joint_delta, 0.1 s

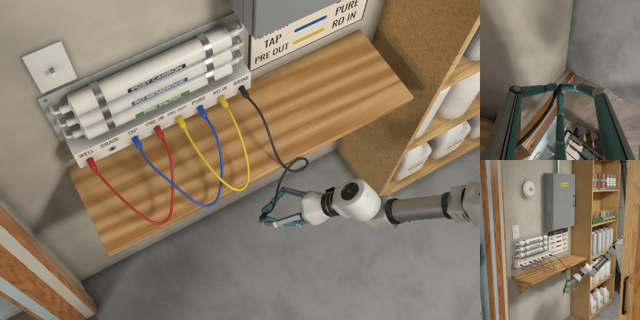R joints 79 49 -119 86 -9 4 -29, 682 -123 577, 44 57 -70, -89 39 -24, 11, tips 0 -14 199, 8 5 198, -10 7 198. Torso joints 218. Base. Camera 234 211 2092, 37 -21 -90, -49 -87 0

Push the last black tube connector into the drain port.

R501492501488505503503489t500506498i497498499m506493497 B500500500
